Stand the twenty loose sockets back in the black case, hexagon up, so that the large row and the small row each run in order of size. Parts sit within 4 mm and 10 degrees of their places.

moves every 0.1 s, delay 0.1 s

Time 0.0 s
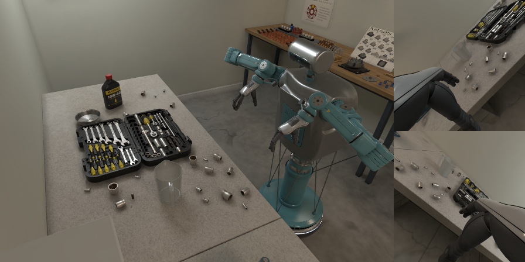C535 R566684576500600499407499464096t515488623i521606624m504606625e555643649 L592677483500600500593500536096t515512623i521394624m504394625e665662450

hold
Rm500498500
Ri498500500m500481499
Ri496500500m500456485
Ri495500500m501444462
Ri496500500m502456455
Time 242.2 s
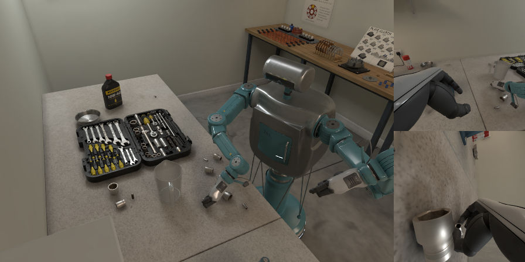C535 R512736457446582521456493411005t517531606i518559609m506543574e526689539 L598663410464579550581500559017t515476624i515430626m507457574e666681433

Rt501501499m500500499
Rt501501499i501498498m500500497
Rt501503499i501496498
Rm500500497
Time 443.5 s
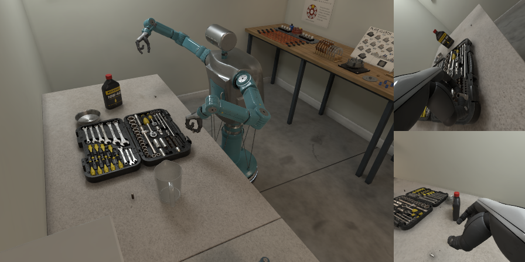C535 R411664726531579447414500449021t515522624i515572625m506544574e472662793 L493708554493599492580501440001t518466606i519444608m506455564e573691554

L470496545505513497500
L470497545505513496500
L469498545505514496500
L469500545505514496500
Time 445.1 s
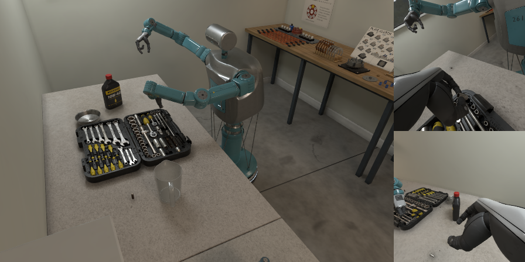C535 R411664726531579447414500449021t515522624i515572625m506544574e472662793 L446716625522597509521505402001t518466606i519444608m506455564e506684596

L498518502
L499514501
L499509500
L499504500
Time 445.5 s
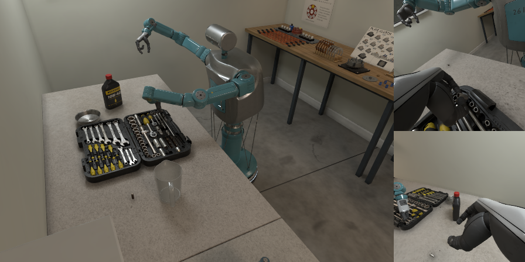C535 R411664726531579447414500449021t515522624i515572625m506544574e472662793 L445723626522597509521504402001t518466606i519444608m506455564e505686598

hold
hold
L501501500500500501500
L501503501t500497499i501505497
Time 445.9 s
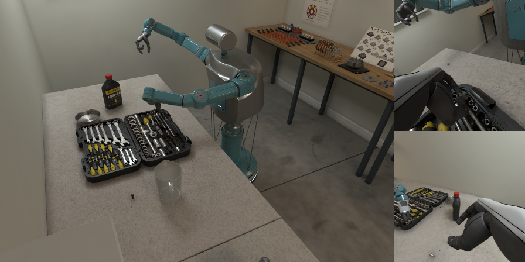C535 R411664726531579447414500449021t515522624i515572625m506544574e472662793 L445723626522597509521504402001t518466606i519444608m506455564e505687598

L501505501
L502505501
L501505500
L500504500
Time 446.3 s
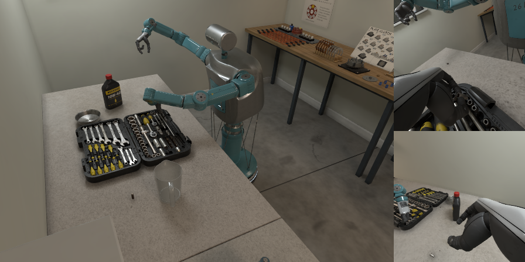C535 R411664726531579447414500449021t515522624i515572625m506544574e472662793 L445725626522597509521504402002t518466607i519444608m506455564e506689597

L499503500
L499502500500501501500
L498501500
L498501500500500503500
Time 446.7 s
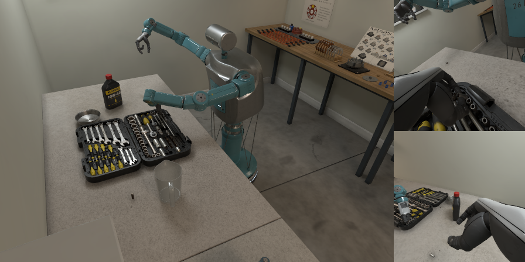C535 R411664726531579447414500449021t515522624i515572625m506544574e472662793 L445727626521597509520505402002t518466607i519444608m506455564e506689598

L499501500499500506500
L501501499499500508500
L502500499498500511500
L502499500498500513500
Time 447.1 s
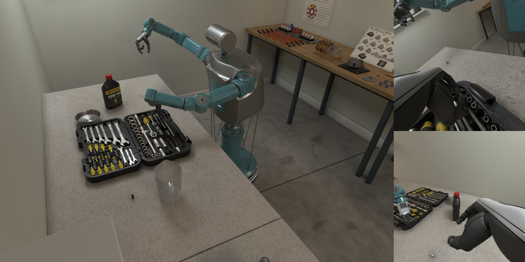C535 R411664726531579447414500449021t515522624i515572625m506544574e472662793 L444727626512599507520505402002t518466607i519444608m506455564e510693592

L503500500498500515500
L504500500498500516500
L504500501497500517500
L504500501497500516500
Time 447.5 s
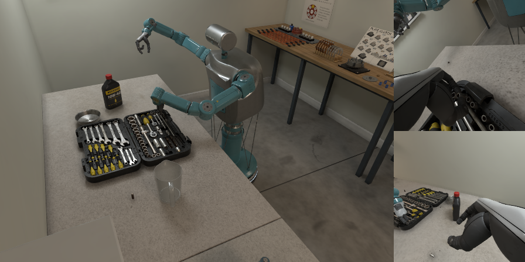C535 R411664726531579447414500449021t515522624i515572625m506544574e472662793 L445727626490599503518505402002t518466607i519444608m506455564e518699583

L504500501499500512500e515507485
L503500500499500508500e511504490
L502500500
L501500500500500501500
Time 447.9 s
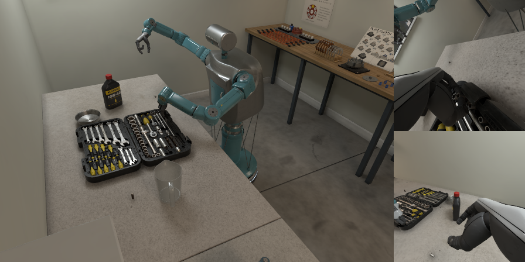C535 R411664726531579447414500449021t515522624i515572625m506544574e472662793 L445727626474597500518505402002t518466607i519444608m506455564e522702579

hold
hold
hold
Lt500498499i500502499
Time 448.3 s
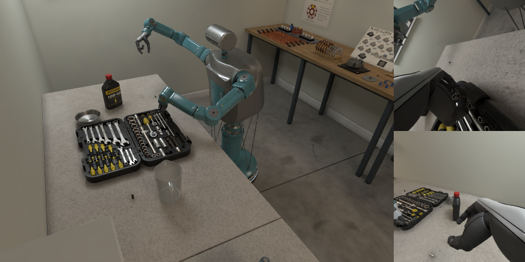C535 R411664726531579447414500449021t515522624i515572625m506544574e472662793 L446727626474596501518506402002t518466607i519444608m506455564e523702579

Lt500499500i500501500
Lt500501500i500499500
Lt500502500i500498500
Lt500503500i500498499
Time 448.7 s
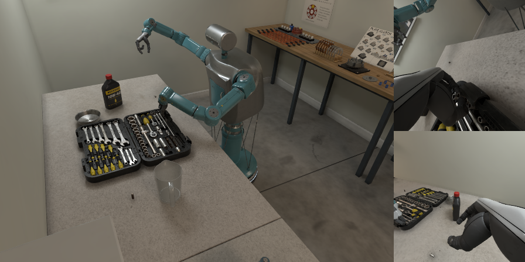C535 R411664726531579447414500449021t515522624i515572625m506544574e472662793 L446727626474597501518506402003t518467607i519443609m506455564e523702579

hold
Lt500502500i500498500m500500501
Lt500499500i499497500m500501505
Lt500498500m500500506
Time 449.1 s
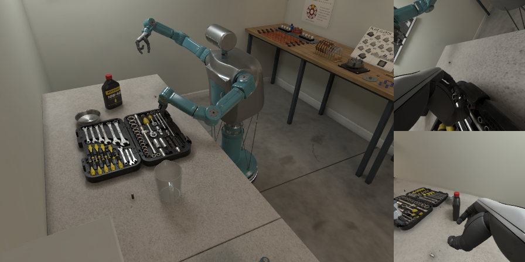C535 R411664726531579447414500449021t515522624i515572625m506544574e472662793 L446727626474597501518506402007t518470607i519441608m506455565e523702579

Lm500500506
Lm500500505
Lm500500502
Lm500500502
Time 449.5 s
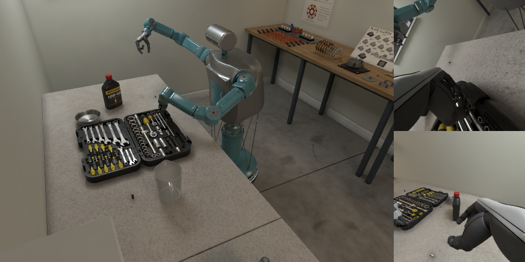C535 R411664726531579447414500449021t515522624i515572625m506544574e472662793 L446727626474597501518506402006t518468607i518439608m506456572e523702579

Lm500500502
Rt500496501i500505501
Rt500486502i500516502
Rt500475501i500527500
Rt500471498i500528497
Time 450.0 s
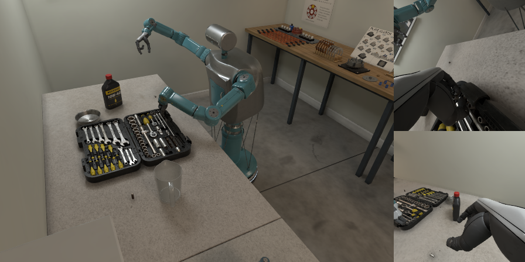C535 R411664726531579447414500449040t515510626i515586627m506544574e472662793 L446727626474597501518506402006t518468607i518439608m506456574e523702579

Rt500478497
hold
hold
hold
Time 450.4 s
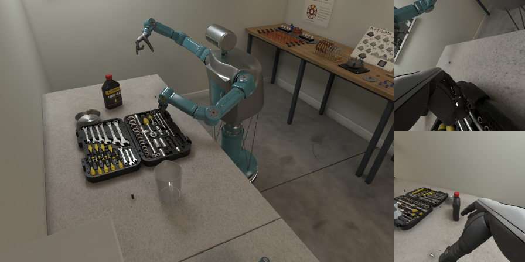C535 R411664726531579447414500449072t515488623i515605624m506544574e472662793 L446727626474597501518506402006t518468607i518439608m506456574e523702579

Rt500499500
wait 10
R501509497499500500500t500505502i500488502 L501490499
R503520494t500511501i500483498 L502480498500498499500
R504530492498501499500t500511501i500483495 L504470493500495498500
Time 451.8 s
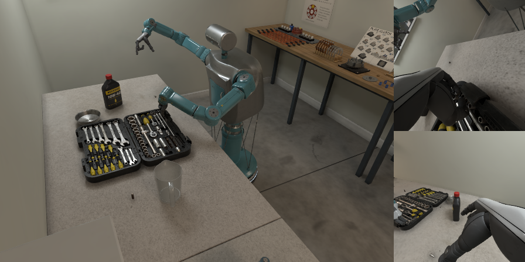C535 R411666725531579447414500449066t515490624i515599625m506544574e473664794 L446724626474597501518506402006t518468607i518439608m506456574e522700578

R505535491497501499500t500511500i500487488 L507467488501492496500
R506542488497501499500t500509496i501488485 L511470481502488493500
R506548486497501499500t500511490i501489489 L514475476502484492500
R506551486496502499500t501513483i502490494 L515479474503483491500
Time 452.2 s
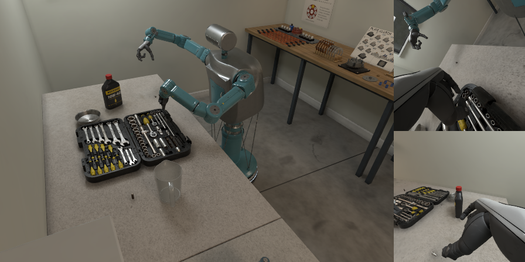C535 R414682720532576444413499450042t515505623i516578611m506544574e477671798 L450711620481598499532505405006t518468607i518439608m506456574e525694574

R507551486496502499500t500510485i501491498 L516481474503483491500
R507550486496501499500t501511490i501494499 L516482474504483492500
R507549486496501499500t501510497i501495500 L516483474504483492500
R506548487497502499500t501511499i500497500 L515483473505484492500e517489485
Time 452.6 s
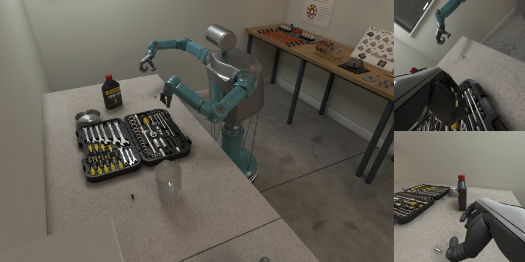C535 R417703714532572439413498452023t516518607i517569607m506544574e479675800 L457704609493600501555505417006t518468607i518439608m506456574e531690567

R506544488497502499500t500500499 L515483473505484493500
R505536490498501499500t500497500 L516483473506483493500
R504529492498501499500t500501500i500499500 L517483473506483493500
R503522494t500501500 L516482473506483493500
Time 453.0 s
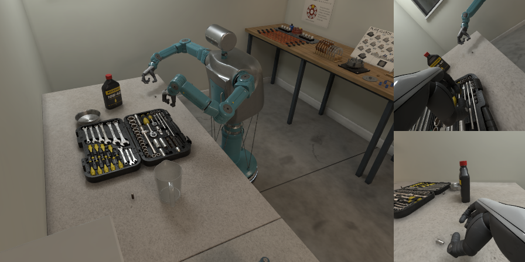C535 R419720709532569435412497453018t517522606i517566608m506544574e478678799 L464696598502600509574504433006t518468607i518439608m506456574e539686562

R502516496499500500500t500504500 L516483473507484494500
R501509498t500501500i500499500 L516483473507484495500
Rt501504499i501496499m500500499 L517483472507483495500
Rt501502500i500499500m500500501 L517482473508483495500
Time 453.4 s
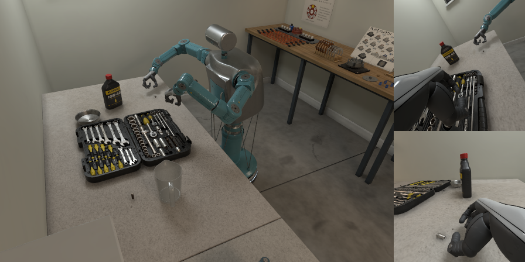C535 R420726708532568434411497454014t517525606i517566608m506544574e477678798 L471689587507598520588503453006t518468607i518439608m506456574e547683558

R500500500i500499499m499500500 L517483473508483496500
Rt500501500i499502500m500500501 L517483472508483497500
Rt500501500 L518483472509484497500
L518483472509484497500
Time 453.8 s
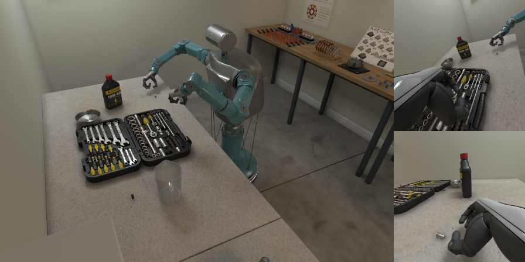C535 R420726708532568434411497454012t517528606i518565607m506544574e477678798 L479682576505594533597503477006t518468607i518439608m506456574e556681555

L518484473509483498500e523492495
L518483473509483499500e524493496
L518483472509484499500e523493497
L518484472509484499500
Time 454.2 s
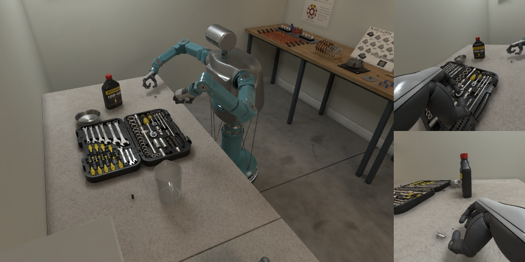C535 R420726708532568434412497454011t517528606i517566607m507544574e477677798 L486674565498589546600502501006t518468607i518439608m506456574e566678553

L518484473508483500500
L518484475508484501500
L516485477508486501500
L513488481506488501500
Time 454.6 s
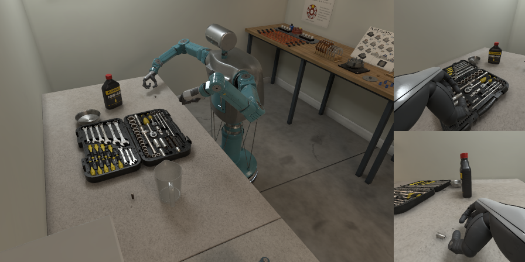C535 R420726708532568434411497454011t517528606i517566607m507544574e477678798 L493667555486582555597501525006t518468607i518439608m506456574e574676553

L510491485504491501500
L506495492502495501500
hold
hold
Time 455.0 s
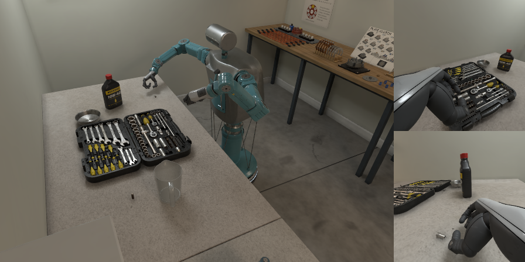C535 R420726708532568434411497454011t517528606i517566607m507544574e477678798 L497664550478579557594500535006t518468607i518439608m506456574e577676553

hold
hold
hold
R504505494
R508511488
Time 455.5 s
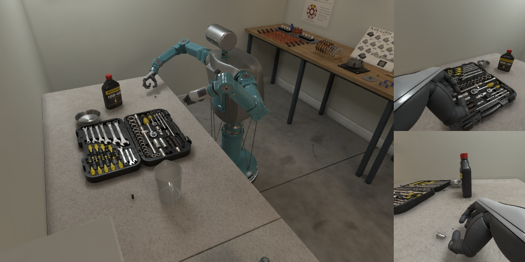C535 R421726707532568434411497454011t517528606i517566607m507544574e477678798 L497664550478579557594500535006t518468607i518439608m506456574e577676553

R511515484500499500500
R512516483
R511515484500499500500
R508512487
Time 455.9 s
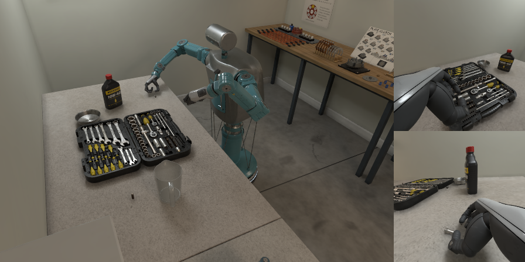C535 R425733700532568434412497453011t517528606i517566607m507544574e474678796 L497664550478579557594500535006t518468607i518439608m506456574e577676553

R506509491
R504507493
R503505494
R502504495
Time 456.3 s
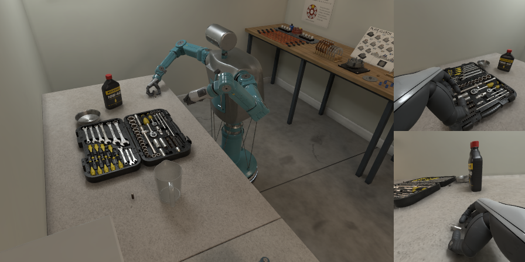C535 R427736697533568435412497452011t517528606i517566607m507544574e472679794 L497664550478579557594500535006t518468607i518439608m506456574e577676553

R501503497
R501503498
hold
hold
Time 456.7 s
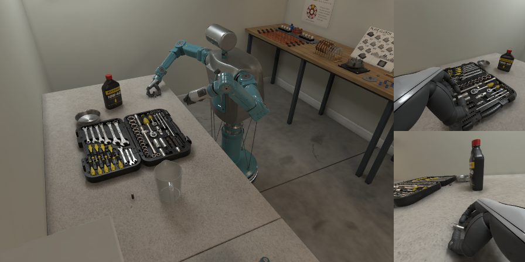C535 R428737696533568435412497453011t518529606i517566607m507544574e471679794 L497664550478579557594500535006t518468607i518439608m506456574e577676553

Rt499502501i500498501
Rt500504501i501496501
Ri501495500
Rt500504500i501495500
Rt499503500i500495500
Ri500495500
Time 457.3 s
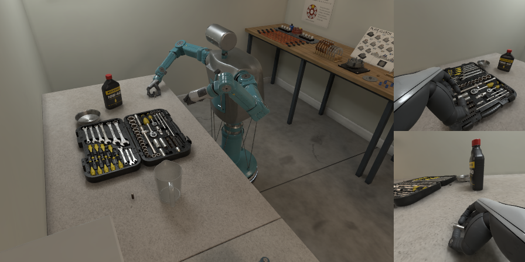C535 R428737696533568435412497452005t519532607i518560608m507544574e471679794 L497664550478579557594500535006t518468607i518439608m506456574e577676553

Rt499502500i500495500
Rt499503500i501495500
Rt499499499i500499499
Rt499501498i500498498m500500498
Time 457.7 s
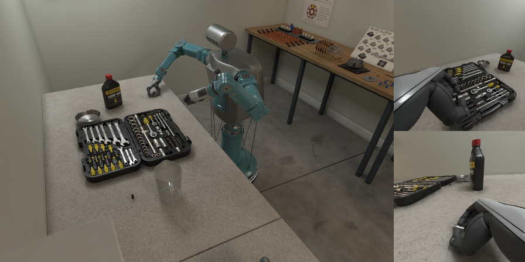C535 R428737696533568435412496453001t519534607i519556609m507544574e471679794 L497664550478579557594500535006t518468607i518439608m506456574e577676553

Rm500500497
Rt500503499i501497499
Rm500500497
Rt499501500m500500497
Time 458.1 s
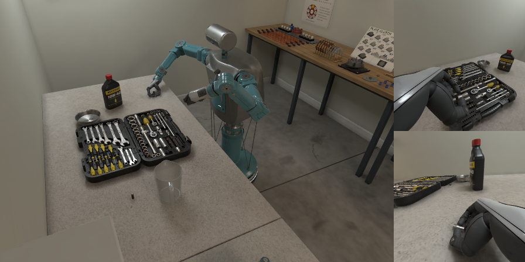C535 R428737696533568435412497452001t518534606i519556608m507544572e471679794 L497664550478579557594500535006t518468607i518439608m506456574e577676553

Ri500498499m500500497
hold
R500500500t500502500
R500498500m500500499
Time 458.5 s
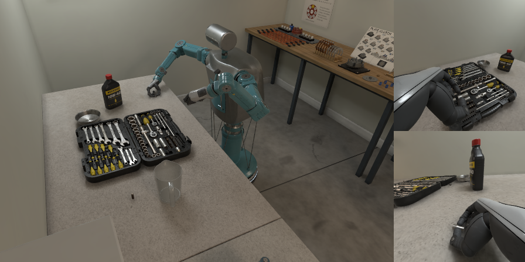C535 R428737696533568435412497453000t518534606i519556608m507544569e471679794 L497664550478579557594500535006t518468607i518439608m506456574e577676553

R500496500t500501500
R500494500t500502499
R499492500
R498489500501499501500
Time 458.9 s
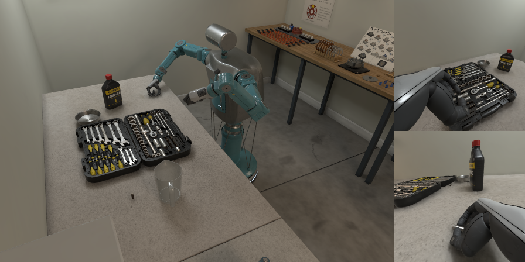C535 R428735696533568435412497452001t518534607i519555608m507544568e472678794 L497664550478579557594500535006t518468607i518439608m506456574e577676553

R495484501502498502500
R492479501504497502500
R485479502506494504500
R478484503509491506500e487488489
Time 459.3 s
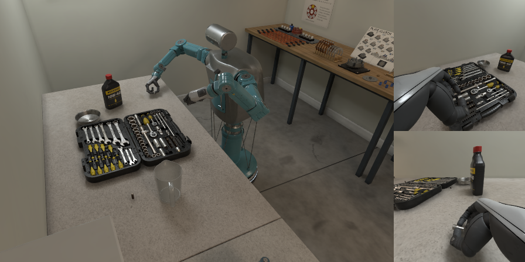C535 R425728697533572439414496449001t518534606i519556608m507544568e471676794 L497664550478579557594500535006t518468607i518439608m506456574e577676553

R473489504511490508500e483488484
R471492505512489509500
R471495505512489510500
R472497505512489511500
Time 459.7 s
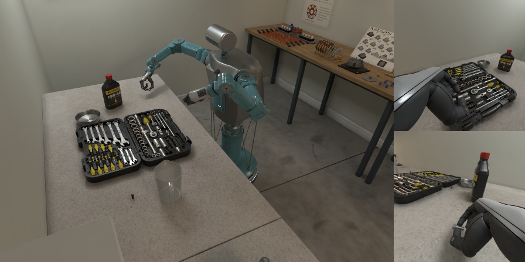C535 R414724699532584456423496436001t518534606i519556608m507544568e464672786 L497664550478579557594500535006t518468607i518439608m506456574e577676553

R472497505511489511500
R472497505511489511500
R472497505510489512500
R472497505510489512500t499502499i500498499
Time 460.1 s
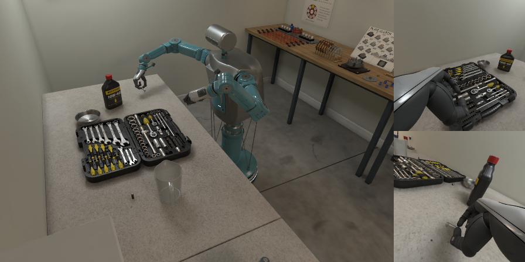C535 R402723702523594475435495424000t518536606i519554607m507544568e458670778 L497664550478579557594500535006t518468607i518439608m506456574e577676553

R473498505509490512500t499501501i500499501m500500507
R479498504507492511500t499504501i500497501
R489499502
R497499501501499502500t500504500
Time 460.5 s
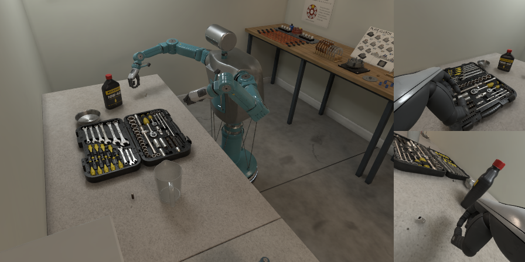C535 R391723704510599488447495416000t517538606i519552608m507543574e455670773 L497664550478579557594500535006t518468607i518439608m506456574e577676553

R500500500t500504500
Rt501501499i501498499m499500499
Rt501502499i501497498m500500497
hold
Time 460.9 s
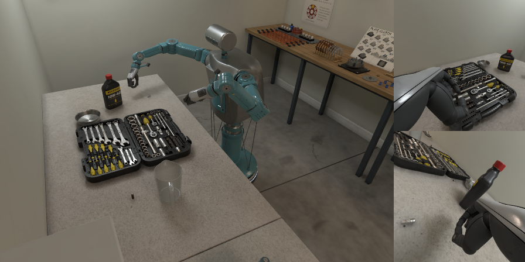C535 R391723704510599488447495415000t517540607i519552608m506544574e455670773 L497664550478579557594500535006t518468607i518439608m506456574e577676553

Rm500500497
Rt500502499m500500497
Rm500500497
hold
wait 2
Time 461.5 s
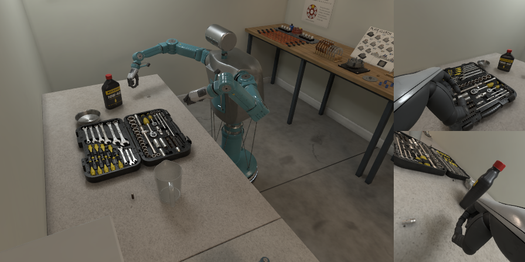C535 R391723704510599488447495415000t517539606i519551608m507544569e455670773 L497664550478579557594500535006t518468607i518439608m506456574e577676553

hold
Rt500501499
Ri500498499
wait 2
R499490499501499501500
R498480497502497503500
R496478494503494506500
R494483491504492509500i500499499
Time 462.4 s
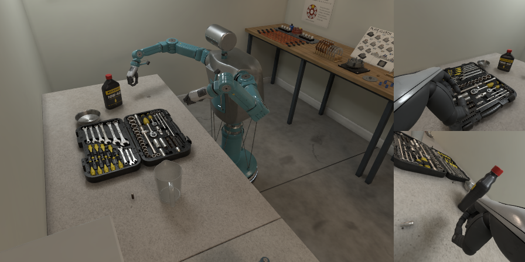C535 R390717703506599491451495413000t517539606i519551608m507544569e454667771 L497664550478579557594500535006t518468607i518439608m506456574e577676553

R492491489505490511500t500498500i500503500m500500501
R491497487505488513500t500493500i499510500m500500502
R491502487505487514500t500489501i498514500
R492503487504488514500t500490502i498512500m500500502
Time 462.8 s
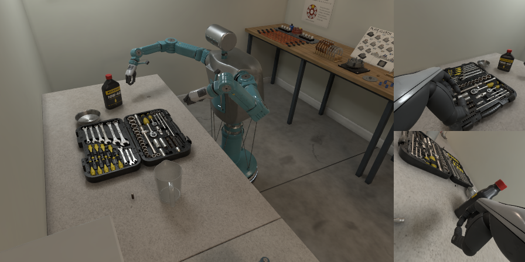C535 R386715698489599497467493406002t517534606i519559608m507544570e452667767 L497664550478579557594500535006t518468607i518439608m506456574e577676553

R494503489504488514500t500494500m500500504
R498504490503487515500
R506504492502487515500e504500509
R514504496502488515500
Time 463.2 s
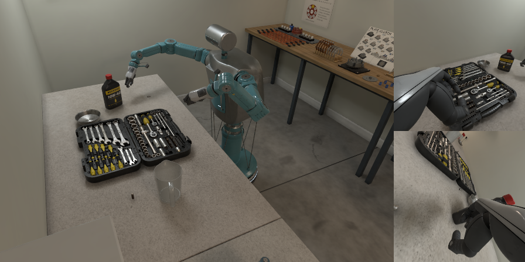C535 R384716694469595497486493401012t517528606i517566608m507544574e452668767 L497664550478579557594500535006t518468607i518439608m506456574e577676553

R524504499501488515500
R532505502501487514500
R536504503500487514500
R537504503499488514500
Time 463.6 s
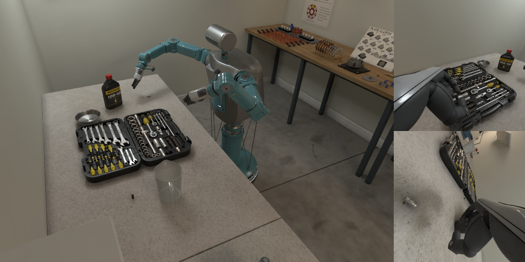C535 R396717694450586491506493400012t517528606i517566608m507544574e459669779 L497664550478579557594500535006t518468607i518439608m506456574e577676553

R536504503498488513500
R533505503498488512500
R527504502498490510500
R521503501499493508500
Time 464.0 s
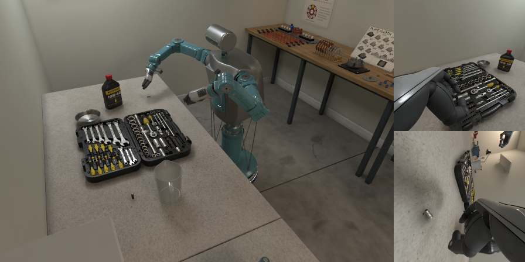C535 R409718695437575479523493403012t517528606i517566608m507544574e466673789 L497664550478579557594500535006t518468607i518439608m506456574e577676553

R516502501499495506500
R512502501499496504500
R507501501499497502500
hold
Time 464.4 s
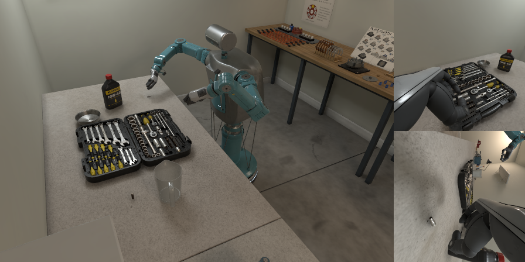C535 R414718695434570474530493405012t517528606i517566608m507544574e470675792 L497664550478579557594500535006t518468607i518439608m506456574e577676553

hold
hold
R499509499
R499518499500501500500
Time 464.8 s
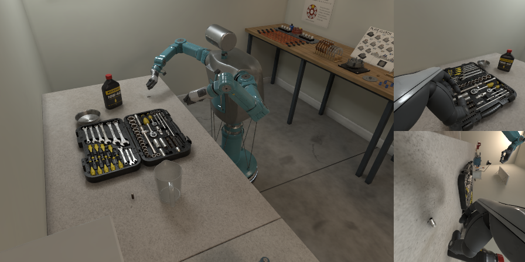C535 R414720695434570474530493405012t517528606i517566608m507544574e470675792 L497664550478579557594500535006t518468607i518439608m506456574e577676553

R500525499e495501495
R500526499500501500500
R500522499
R500519499
